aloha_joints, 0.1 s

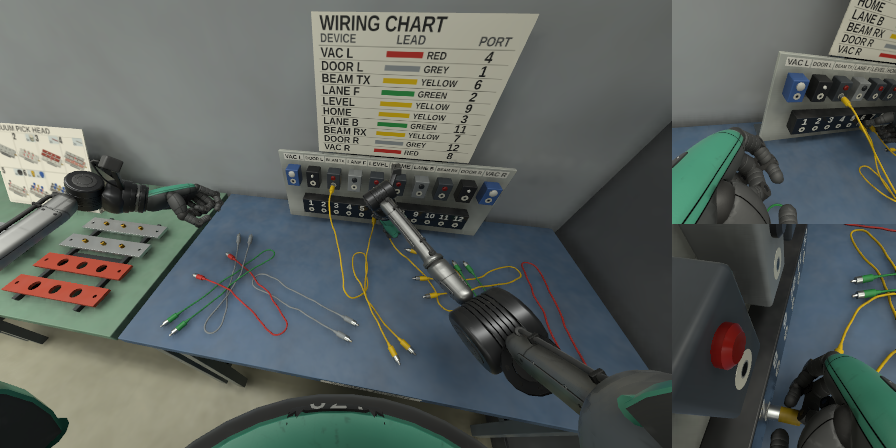R joints 38 7 -31 67 -4 -89 145, 609 -163 66, 57 21 -79, -24 -88 -41, 11, tips 17 28 107, 17 66 108, 6 43 74, -10 40 66, -21 40 59. L joints 25 64 -24 86 117 -61 -2, 481 290 217, -22 -73 -65, -97 24 5, 11, tips 17 -28 106, 17 -66 108, 6 -43 74, -10 -40 66, -22 -39 60. Torso joints 385. Base. Head 0 45. Camera 87 0 595, 70 0 -72, 0 -100 0
[0.436, 1.126, -0.424, 1.509, 2.050, -1.057, -0.038, 0.12, 0.017, -0.028, 0.106, 0.017, -0.066, 0.108, 0.006, -0.043, 0.074, -0.010, -0.040, 0.066, -0.022, -0.039, 0.060, 0.664, 0.114, -0.549, 1.172, -0.074, -1.558, 2.537, 0.12, 0.017, 0.028, 0.107, 0.017, 0.066, 0.108, 0.006, 0.043, 0.074, -0.010, 0.040, 0.066, -0.021, 0.040, 0.059, 0.385, 0.000, 0.000, 0.000, -0.002, 0.784]

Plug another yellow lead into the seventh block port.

[0.435, 1.127, -0.423, 1.511, 2.051, -1.056, -0.038, 0.12, 0.017, -0.028, 0.106, 0.017, -0.066, 0.108, 0.006, -0.043, 0.074, -0.010, -0.040, 0.066, -0.022, -0.039, 0.060, 0.640, 0.139, -0.538, 1.251, -0.069, -1.603, 2.523, 0.12, 0.017, 0.028, 0.107, 0.017, 0.066, 0.108, 0.006, 0.044, 0.076, -0.010, 0.040, 0.066, -0.021, 0.039, 0.060, 0.385, 0.000, 0.000, 0.000, -0.001, 0.782]
